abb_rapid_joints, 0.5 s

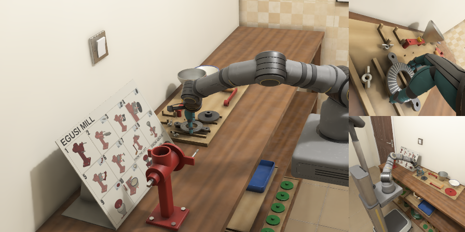R joints -44 63 -51 82 10 42 77, 582 -4 33, 0 0 -100, 39 -92 0, 72, tips 13 -4 104, 18 80 105, 3 81 105. Torso joints 537. Base. Camera -59 1409 909, 39 -79 -47, -91 -41 -8
MoveAbsJ [-43.7,63.3,-50.7,81.6,10.2,42.5,76.7], vmax, fine, tool0;
g_MoveTo 72.3;
Set_thumb [12.6,-4.1,104.3];
Set_index [17.7,80.4,105.1];
Set_middle [3.0,81.3,105.2];
Set_torso [536.6];
Set_base [0.0,0.0,0.0];

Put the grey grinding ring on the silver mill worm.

MoveAbsJ [-45.4,48.7,-48.0,88.0,17.2,45.5,70.2], vmax, fine, tool0;
g_MoveTo 57.3;
Set_thumb [13.1,19.9,105.2];
Set_index [17.1,64.7,105.7];
Set_middle [3.2,74.6,105.2];
Set_base [0.0,-0.2,0.0];
